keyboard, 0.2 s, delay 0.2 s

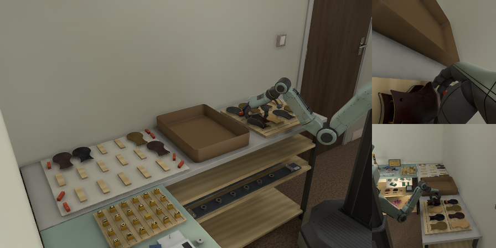R 388 813 1683, 9 91 40, -98 1 19, 82, tips 19 5 148, 31 106 150, 8 106 150, -13 49 78. Base. Camera 879, -1 45 89, 100 2 0

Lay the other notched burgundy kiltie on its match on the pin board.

> w1 x2
